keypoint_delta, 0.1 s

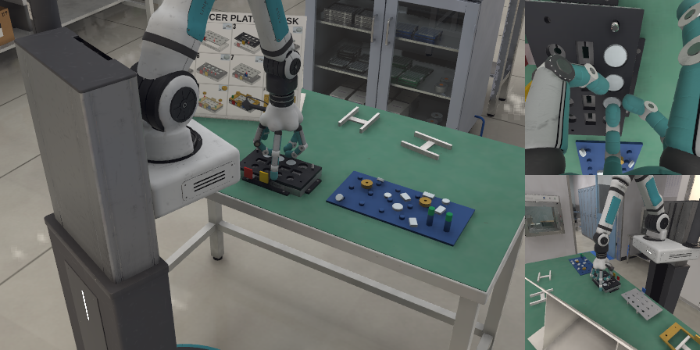R 39 879 1401, 0 100 0, 99 0 12, 23, tips 0 -20 133, 94 -30 142, 12 16 133, -11 16 133, -96 -31 142. Base. Camera 919, 0 56 83, 100 1 0

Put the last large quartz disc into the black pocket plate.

R529483479495500509507500492t500497500i510496494m502502500r498502500l489496493
